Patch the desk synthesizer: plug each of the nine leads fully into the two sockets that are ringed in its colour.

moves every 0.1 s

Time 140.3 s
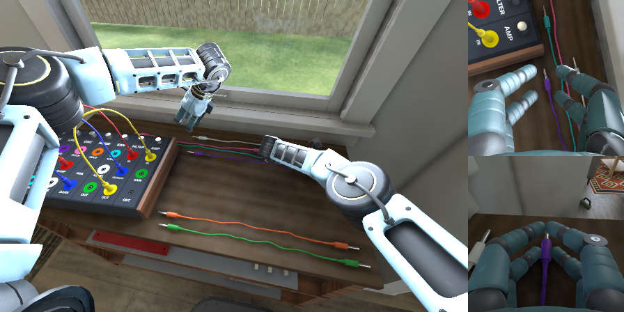C549 R578627349593535490489500401000t519494629i519506629m481512631r481487631e553572291 L463597372457588520542500591021t519519631i519481631m481481631r481519631e429538311

Rt500529477i500460460m500453458r500547458
Rt500524482i500465468m500457464r500544464
Rt500518488i500472477m500463473r500538473
Rt500512493i500479485m500470482r500531481
Rt500506497i500488492m500478489r500523489
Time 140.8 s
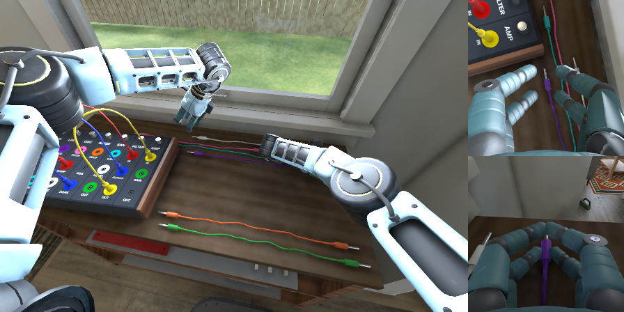C549 R579626349593535490489500401000t519495627i519505627m481511631r481488631e553571291 L463597372457588520542500591021t519519631i519481631m481481631r481519631e429538311

Rt500487503i500513503m500498500r500504500
Rt500483504i500518504m500496501r500506500
Rm500494501r500509500
Rt500492502i500510502m500490499r500513498
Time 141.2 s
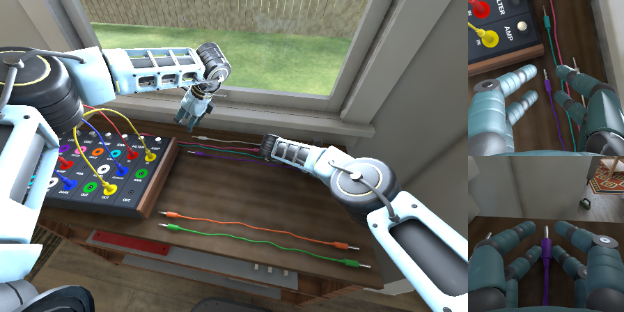C549 R579626349593535490489500401024t519479631i519520631m481513634r481488633e553571291 L463597372457588520542500591021t519519631i519481631m481481631r481519631e429538311

Rt500498500m500486496r500515495
Rt500501500m500483492r500517492
Ri500499500m500484493r500514493
hold
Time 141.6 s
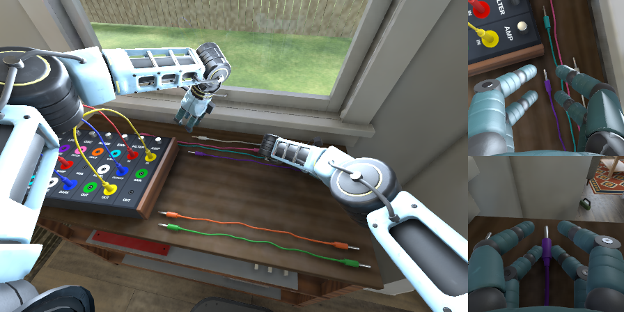C549 R579626349593535490489500401026t519479631i519521631m481513634r481488633e553571291 L463597372457588520542500591021t519519631i519481631m481481631r481519631e429538311

hold
hold
R501495498501500505500 L503504497502500504500
R501490498501500510500 L507511495504500509500
R502482498502501519500 L514522493507500516500
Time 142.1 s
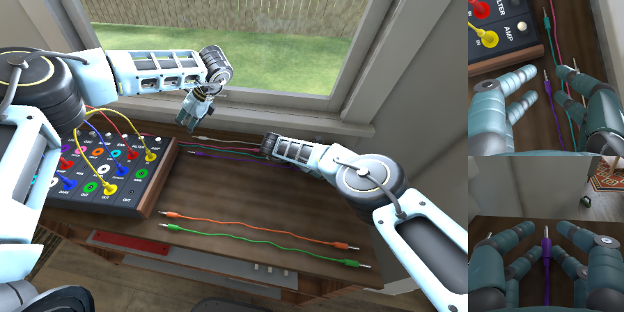C549 R579625349592538490489500401025t519479631i519520631m481513633r481488633e557568292 L464599372454586521542500591021t519519631i519481631m481481631r481519631e431538312

R502477498503501527500 L519530491510500523500e546513506
R501472498504501532500 L523536489512500527500
R501471498504500533500 L523536488513500527500
R500474499503500528500 L520530489511500523500
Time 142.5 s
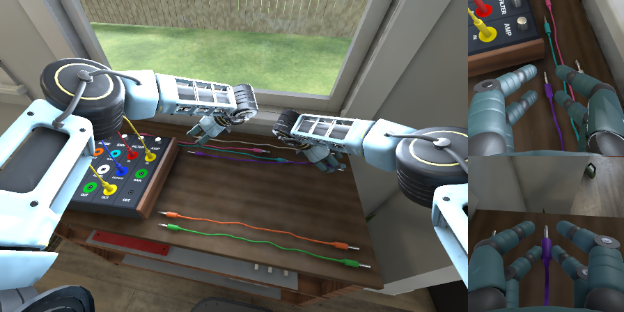C549 R578619349576565492489500401025t519479631i519520631m481513633r481488633e573554292 L469609369433568530541501591021t519519631i519481631m481481631r481519631e446543313

R500480499503500522500 L514522492509501517500
R499487499 L508513495
R499493499501500507500
L501502498501500501500
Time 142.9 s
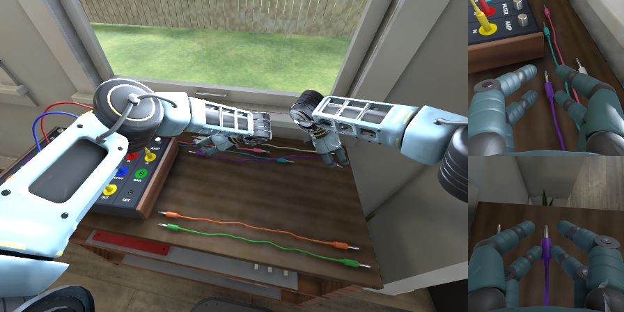C549 R578614349562578494489501401025t519479631i519520631m481513633r481488633e581549289 L473614367424555535542500591021t519519631i519481631m481481631r481519631e455549313

hold
hold
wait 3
R499500499 L498500499
R499500500
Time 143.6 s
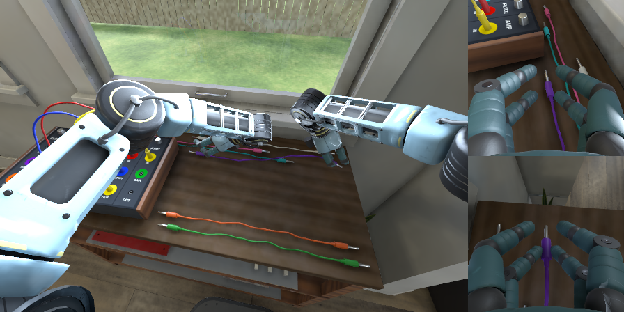C549 R578614349561579494489500401025t519479631i519520631m481513633r481488633e582549289 L473615367424555535542500591021t519519631i519481631m481481631r481519631e456550313

hold
hold
hold
L495507503502500505500
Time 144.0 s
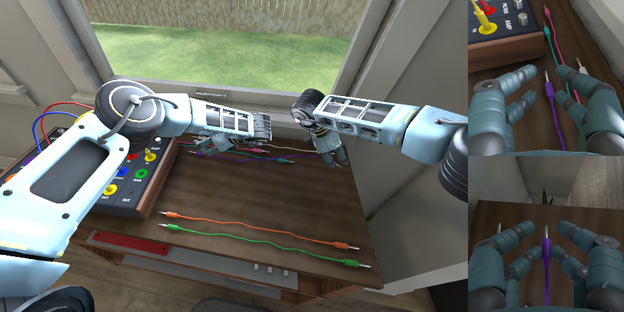C549 R578614349561579494489500401025t519479631i519520631m481513633r481488633e582549289 L473615367424555535542500591021t519519631i519481631m481481631r481519631e456550313

L491515506504500510500
L488526510507500515500
L487532511508500517500
L490532508507500514500e522551488
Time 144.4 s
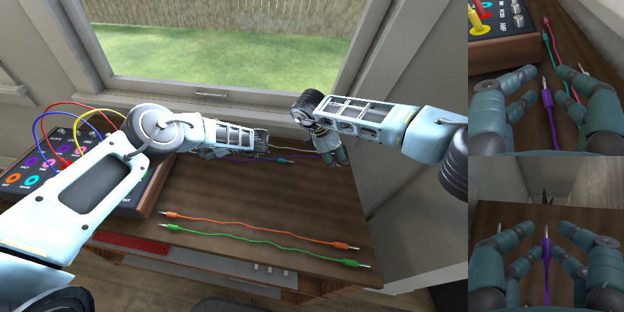C549 R578614349561579494489500401025t519479631i519520631m481513633r481488633e582549289 L469623371416540537541500591021t519519631i519481631m481481631r481519631e462559311

L494528504e515545489
L497518500
L498510499
hold
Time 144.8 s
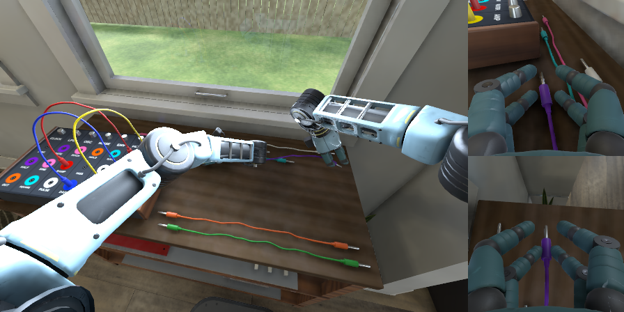C549 R578614349561579494489500401025t519479631i519520631m481513633r481488633e582549289 L468629372414534538541500591021t519519631i519481631m481481631r481519631e465569308

hold
hold
hold
Lt500495500i500505500m500505500r500495500
hold
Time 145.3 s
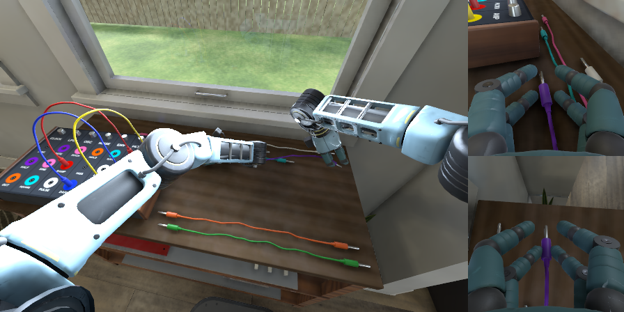C549 R578614349561579494489500401025t519479631i519520631m481513633r481488633e582549289 L468629372414535539541500591017t519517631i519483631m481483631r481517631e465570308

Lt500495500i500505500m500505500r500495500
Lt500495500i500505500m500505500r500495500
Lt500495500i500505500m500505500r500495500
Lt500495500i500505500m500501500r500499500
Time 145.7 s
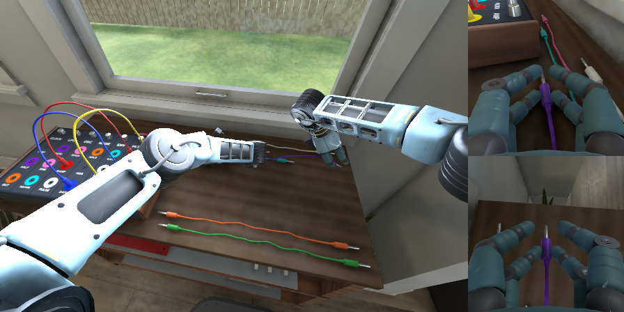C549 R578614349561579494489500401025t519479631i519520631m481513633r481488633e581549289 L468629372414535539541500591005t519510631i519489631m481486632r481514632e465570308

Lt500495500i500505500m500500499
Lt500495500i500505500m500500499r500500499
Lt500499500i500501500m500503499r500497499
Lt500491495i500514493m500518493r500482493
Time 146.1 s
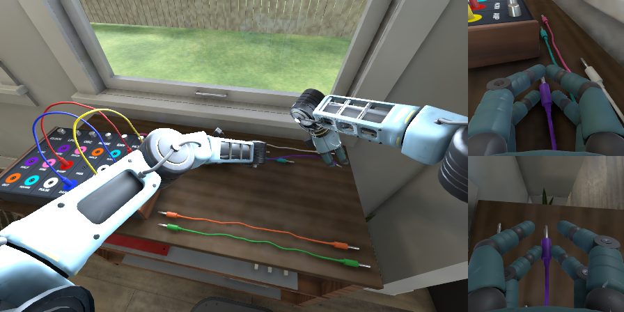C549 R578614349561579494489500401025t519479631i519520631m481513633r481488633e581549289 L468629372414535539541500591000t519507631i519492632m481486631r481514631e465570308

Lt500480487i500531478m500535479r500465479
Lt500476483i500536471m500540472r500460472
Lt500482489i500528480m500532480r500468480
Lt500490494i500519488m500524487r500476487
Lt500496497i500510494m500515493r500485493
Lt500503500i500499499m500505498r500495498
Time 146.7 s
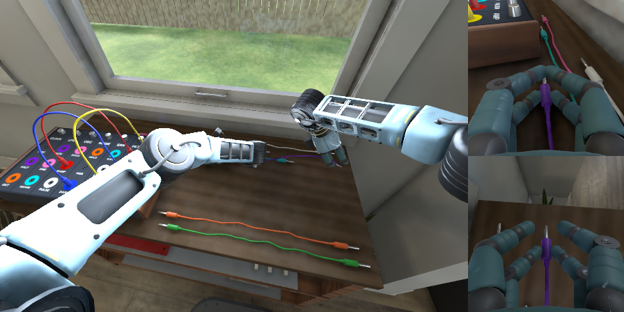C549 R578614349561579494489500401025t519479631i519520631m481513633r481488633e581549289 L468629372414535539541500591000t519506629i519494630m481488631r481513631e465570308

L499496499
L499490498
L499488498
Lt500487493i500520488m500526486r500474486
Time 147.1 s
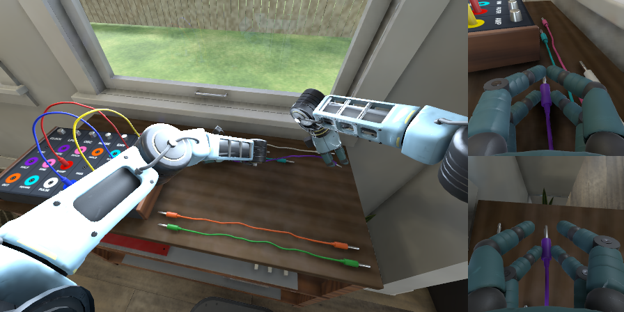C549 R578614349561579494489500401025t519479631i519520631m481513633r481488633e582549289 L468626372415535539541500591000t519506629i519494629m481488631r481512631e464567309

L499495499t500475483i500536470m500542468r500458468
Lt500472479i500539463m500546460r500454460
Lt500479485i500532473m500541469r500460469
Lt500485490i500525481m500534477r500466477
Lt500491494i500517488m500527485r500474485
Lt500513503i500489503m500503501r500497501
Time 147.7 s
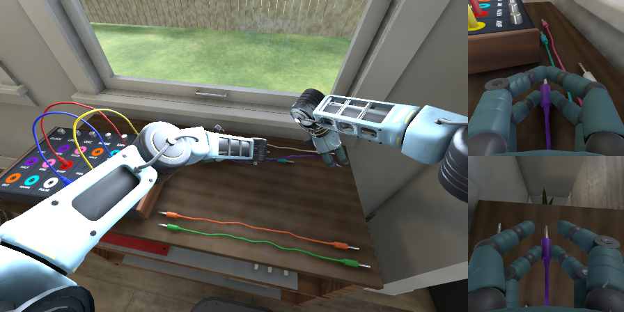C549 R578614349561579494489500401025t519479631i519520631m481513633r481488633e582549289 L468626372414535539541500591000t519506627i519496628m481488631r481511631e464567309

Lt500517504i500482504m500505501r500495501
Lm500508500r500493501
Lt500508502i500489502m500512498r500489499
Lt500502500m500515494r500487495
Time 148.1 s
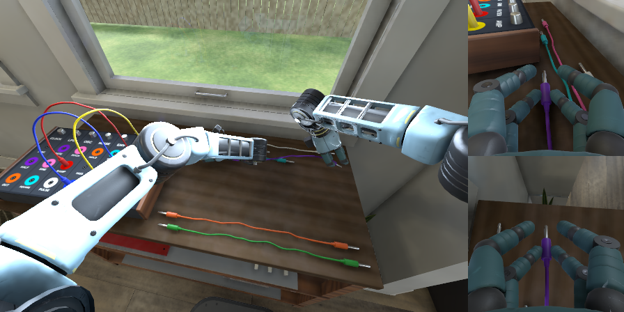C549 R578614349561579494489500401025t519479631i519520631m481513633r481488633e582549289 L468626372414535539541500591025t519521631i519480631m481487634r481513634e464567309

Lt500499500m500515493r500486494
Lm500512494r500489495
Li500499500
hold
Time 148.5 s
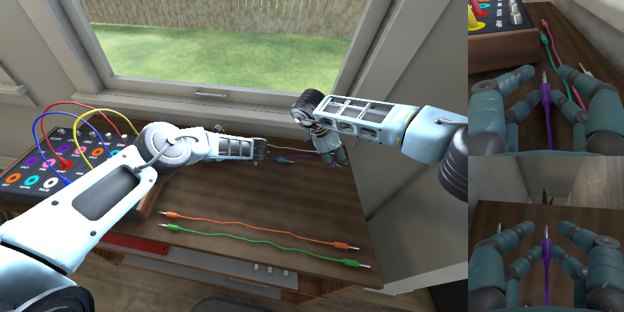C549 R578614349561579494489500401025t519479631i519520631m481513633r481488633e582549289 L468626372414535539541500591026t519521631i519479631m481488633r481513634e464567309

Li500499500
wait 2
R496490497500501503500 L499488498
R492481496501502506500 L500477497499499498500
R487470494502502510500 L501462493497498492500
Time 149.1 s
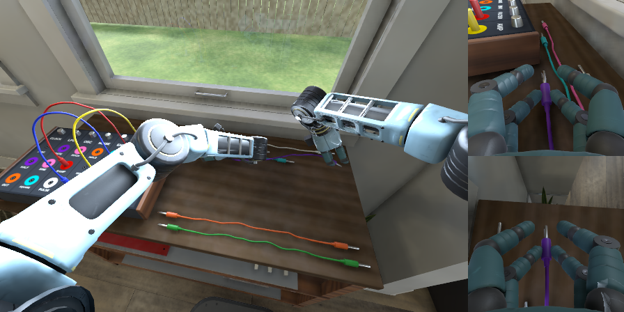C549 R577612349559580493488500401025t519479631i519520631m481513633r481488633e582548288 L468623371415535539541500591026t519521631i519478631m481488633r481513634e462564310

R485464493502502513500 L503453488495496484500
R480456493502502516500 L505446481492493474500
R477450492502502518500 L507443476490491467500e451445504
R472446492502501520500 L508442473488490462500e448447499
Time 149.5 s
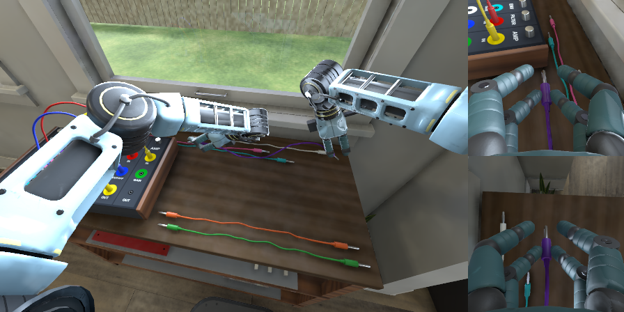C549 R571599347545589494486501401025t519479631i519520631m481513633r481488633e587541285 L470609367423557530535498594026t519521631i519478631m481488633r481513634e450548314

R469444493502500521500 L509441472488490460500e448450493
R466444494501499522500 L511440470489488459500e449456488
R463446495501498523500 L514440468492486459500e451466486
R459449496501496523500 L517440465495482460500e454475485
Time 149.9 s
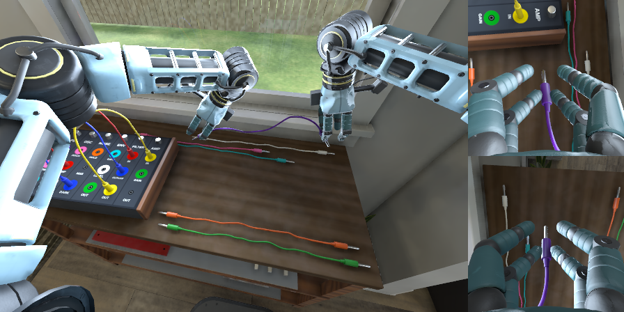C549 R560582345523597496487499401025t519479631i519520631m481513633r481488633e589536283 L474591357454587515522496597026t519520631i519478631m481488633r481513634e433533311

R457451498501494523500 L520441463498479461500
R455453499501493523500 L523442461502475464500
R454455500501492523500 L526444460505472467500
R454457500501492523500 L528445460507469470500
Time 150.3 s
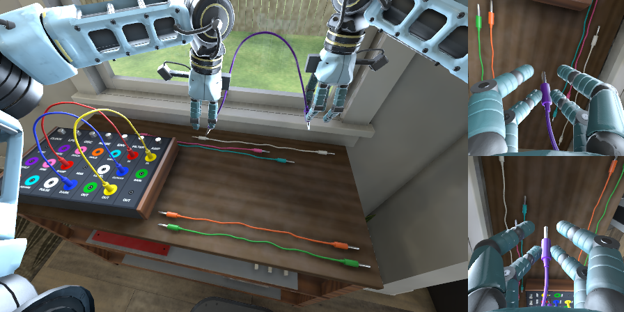C549 R545567345497600498494498400025t519479631i519520631m481513633r481488633e586532283 L482573345490599509494490599026t519520631i519478631m481488633r481513634e420528305

R455459500501491522500 L530447459508467472500
R459462500500492520500 L530449460508467474500
R463466500500493518500 L529453462507469475500
R470473500501494515500 L523461469506475479500
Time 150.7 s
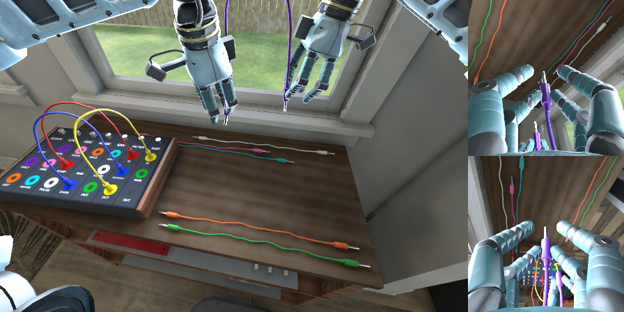C549 R531554346475597497504498400025t519479631i519520631m481513633r481488633e579530285 L492556333514597520457488589026t519520631i519478631m481488633r481513634e413522300

R478480500501496511500 L518471476504482484500
R487488499501497507500 L511483485502489490500
R494494499
hold
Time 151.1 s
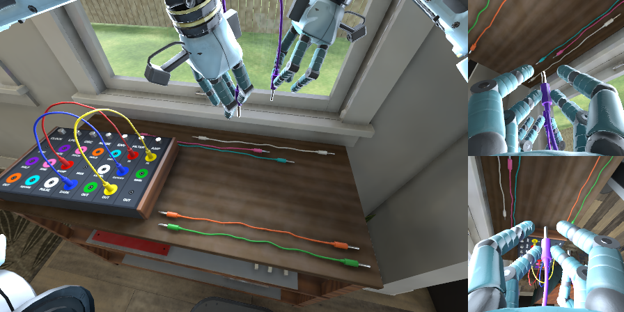C548 R525549346466594496508499400025t519479631i519520631m481513633r481488633e576529286 L497549328523593527441492581026t519520631i519478631m481488633r481513634e412520298

hold
hold
hold
L500499499
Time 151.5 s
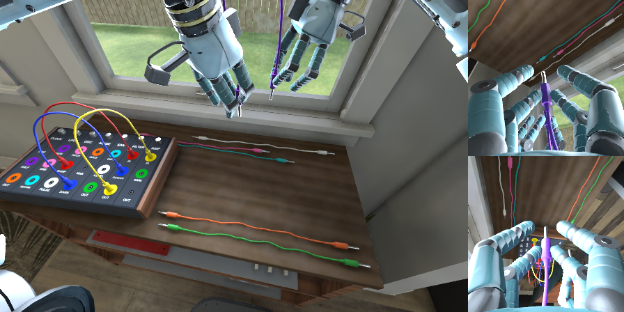C549 R524549346465594496508499400025t519479631i519520631m481513633r481488633e576529286 L497549328524593527441492580026t519520631i519478631m481488633r481513634e412520297

L501499499
hold
L501499499
hold
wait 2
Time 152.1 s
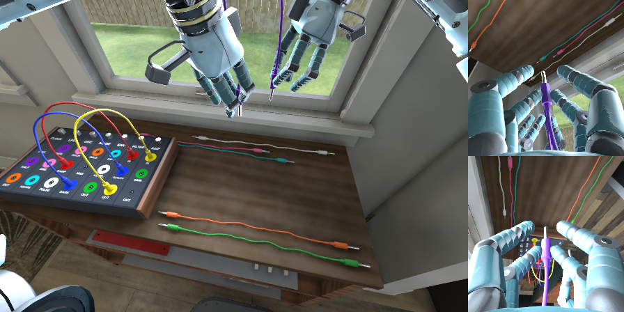C549 R524549346465594496508499400025t519479631i519520631m481513633r481488633e576529286 L497549328524593527441492580026t519520631i519478631m481488633r481513634e412520298

B500502500
B500506500
B499512500
B498519500
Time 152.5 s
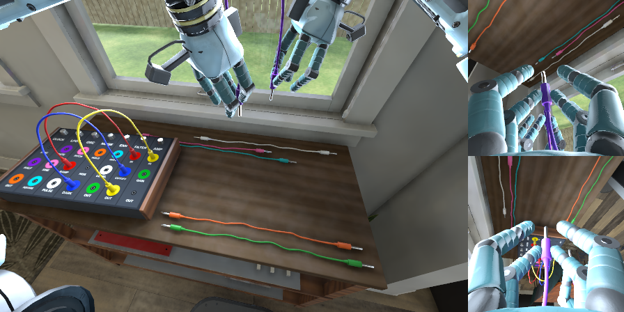C549 R524549346465594496508499400025t519479631i519520631m481513633r481488633e576529286 L497549328524593527441492580026t519520631i519478631m481488633r481513634e412520297

B498525500
L497499499501500500500 B498530500
B498536500
B498541500
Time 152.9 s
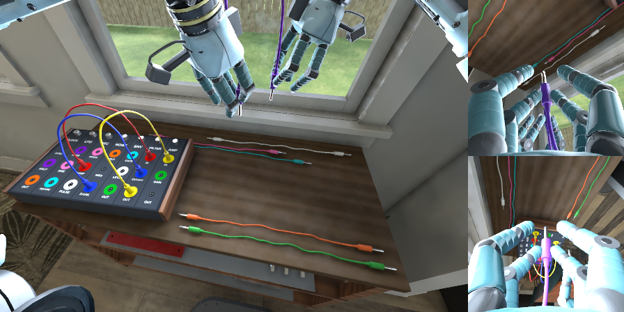C548 R524549346465594497508499400025t519479631i519520631m481513633r481488633e578529286 L497549328523593527441491580026t519520631i519478631m481488633r481513634e414520297

B497546500
B496550500
B496555500
B496558500
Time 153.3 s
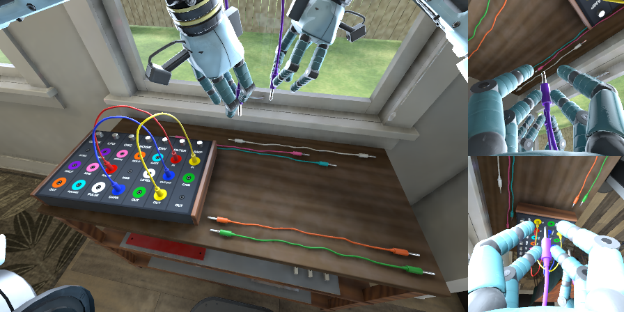C548 R524549346465594497508499400025t519479631i519520631m481513633r481488633e579529286 L497549328523593527441491580026t519520631i519478631m481488633r481513634e415519297

B496561500
B496564500
B496566500
B496567500
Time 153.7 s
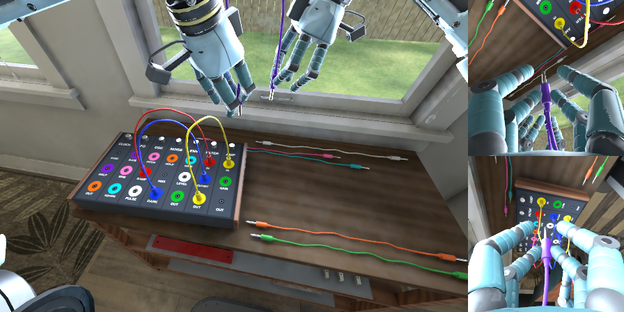C549 R524549346465594496508499400025t519479631i519520631m481513633r481488633e579529286 L497549328524593527441491580026t519520631i519478631m481488633r481513634e416519297

B496568500
B495569500
B495569500
B495569500
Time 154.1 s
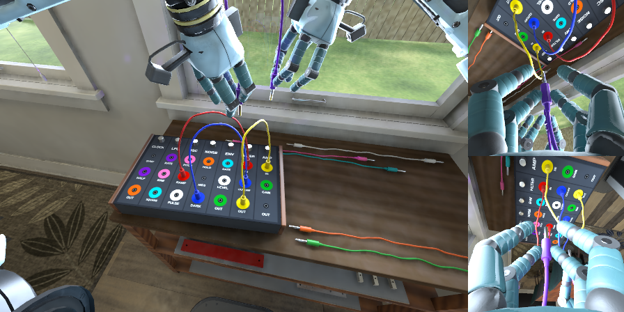C549 R524549346465594496508499400025t519479631i519520631m481513633r481488633e580529286 L497549328524593527441491580026t519520631i519478631m481488633r481513634e416520297

B496568500
L500500499 B496566500
B496563500
B496560500
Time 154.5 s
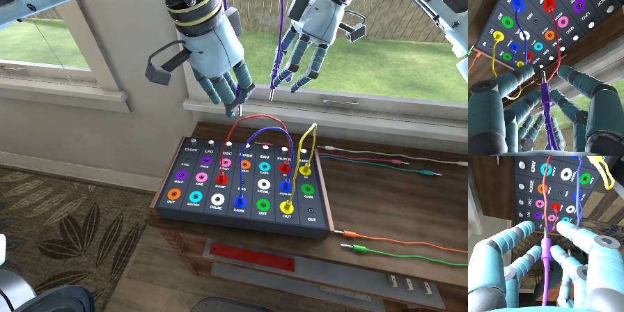C549 R525549346465594496508499400025t519479631i519520631m481513633r481488633e580529286 L497549328524593527441491580026t519520631i519478631m481488633r481513634e416520297

B496557500
B496553500
B497549500
B497544501
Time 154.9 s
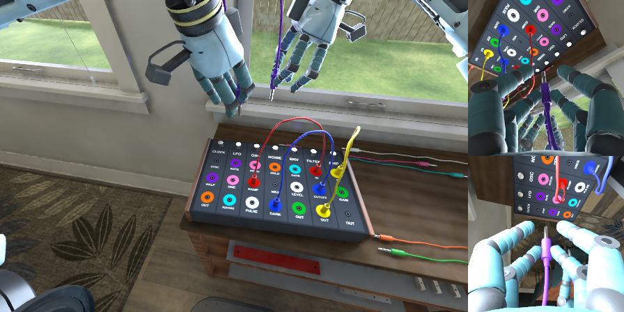C548 R525549346465594497508499400025t519479631i519520631m481513633r481488633e579529286 L497549328524593527441491580026t519520631i519478631m481488633r481513634e415520297

B497539500
B498534500
B499529500
B499523500
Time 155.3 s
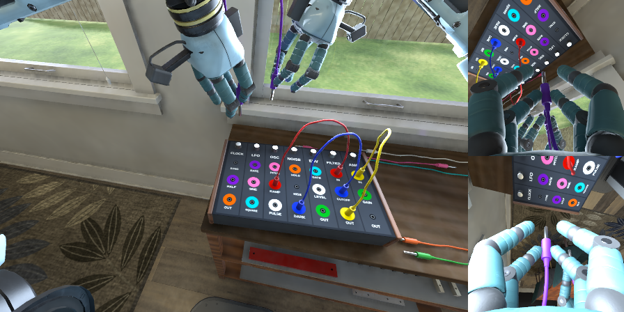C549 R525549346465594497508499400025t519479631i519520631m481513633r481488633e578529286 L497549328524593527441491580026t519520631i519478631m481488633r481513634e414520297

B499517500
B499510500
B499504500
hold
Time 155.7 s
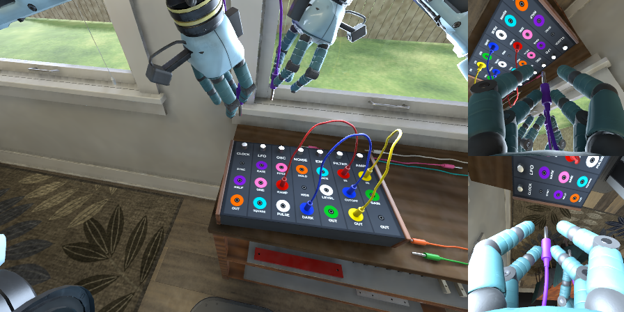C549 R525549346465594496508499400025t519479631i519520631m481513633r481488633e577529286 L497549328524593527441491580026t519520631i519478631m481488633r481513634e413520298

hold
hold
hold
hold
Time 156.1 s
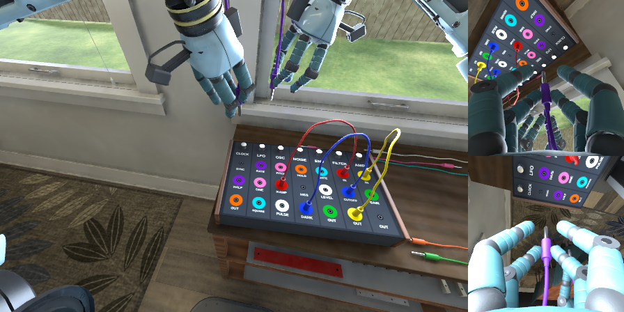C549 R524549346465594496508499400025t519479631i519520631m481513633r481488633e576529286 L497549328524593527441491580026t519520631i519478631m481488633r481513634e412520297

hold
hold
hold
hold
R500510499 L500510499
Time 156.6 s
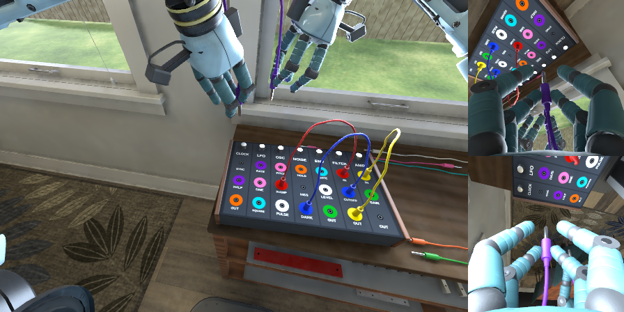C549 R524549346465594496508499400025t519479631i519520631m481513633r481488633e576529286 L497549328524593527441491580026t519520631i519478631m481488633r481513634e412520297

R500523499 L500523499
R501541499 L501541499
R501555499 L501555500
R502564499 L501564499500500501500
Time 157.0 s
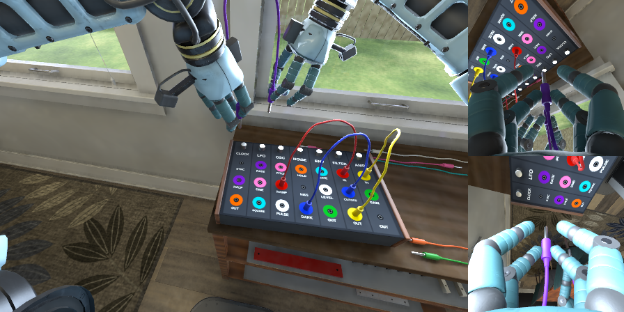C548 R525559346465594497508499400025t519479631i519520631m481513633r481488633e581534287 L497560328523593528441491580026t519520631i519478631m481488633r481513634e410524299

R502568499 L501567499
R502569499 L501569498e498521509
R501569499 L501569499
R501568499 L500569499501499500500
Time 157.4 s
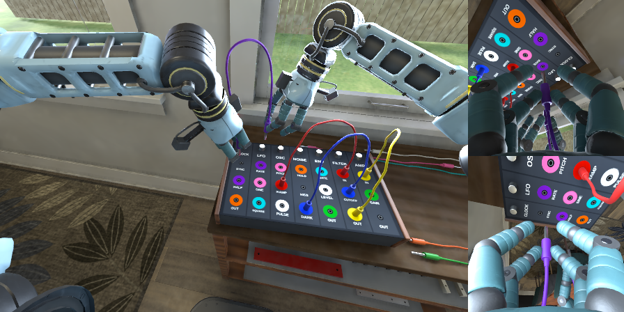C549 R525582347465594496508499400025t519479631i519520631m481513633r481488633e587545287 L497582328523593528441491580026t519520631i519478631m481488633r481513634e409531302

R501566499 L500566499
R501556499 L500556498
R501543499 L500543498500500501500
R501526499 L500526498
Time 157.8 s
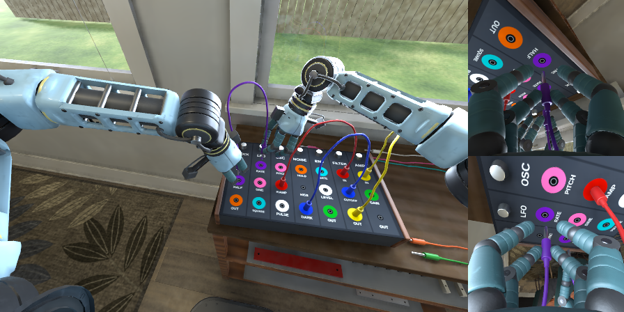C549 R525601347465594496509499400025t519479631i519520631m481513633r481488633e589554286 L497602328522593528440490580026t519520631i519478631m481488633r481513634e410538305

hold
hold
hold
hold
